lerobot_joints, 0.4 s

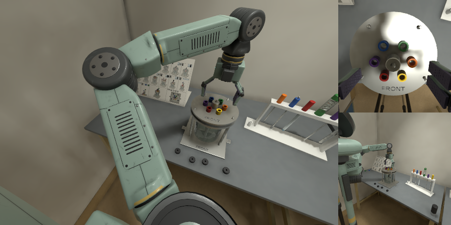R joints -56 117 74 100 61 100 -51, 678 -5 1039, 0 0 -100, 1 -100 0, 111. Torso joints 619. Base. Head 22 45. Camera 232 30 1352, 66 26 -70, 37 -93 0
{"j1.pos": -56.4, "j2.pos": 116.6, "j3.pos": 73.8, "j4.pos": 100.3, "j5.pos": 60.6, "j6.pos": 99.8, "j7.pos": -51.1, "grip.pos": 93, "t1.pos": 619.1, "forward.pos": 0.0, "left.pos": 0.0, "turn_left.pos": 0.0, "pan.pos": 21.7, "tilt.pos": 44.6}

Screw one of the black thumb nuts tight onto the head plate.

{"j1.pos": -57.2, "j2.pos": 115.8, "j3.pos": 67.1, "j4.pos": 110.6, "j5.pos": 57.4, "j6.pos": 100.1, "j7.pos": -64.3, "grip.pos": 47, "t1.pos": 618.4, "forward.pos": -0.1, "left.pos": -0.1, "turn_left.pos": 0.0, "pan.pos": 21.7, "tilt.pos": 44.6}
